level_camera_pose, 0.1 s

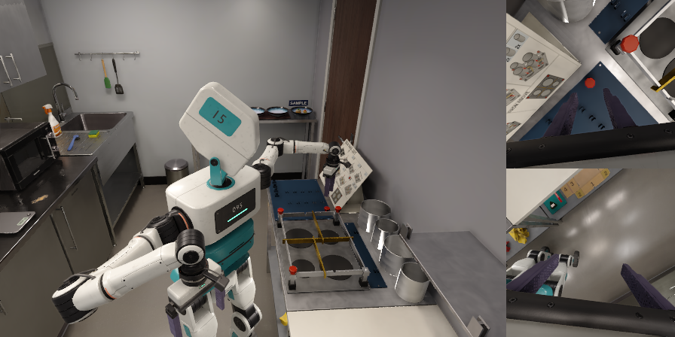R -141 736 524, 0 100 0, -66 0 -75, 128. L 408 914 1429, 0 100 0, -55 0 -84, 52. Base. Camera 1046, 0 47 88, 100 1 0
R465684381500600500434500425128 L602729607500600500445500416052 B500500500

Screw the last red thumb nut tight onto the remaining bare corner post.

L602736608500600501445501417052
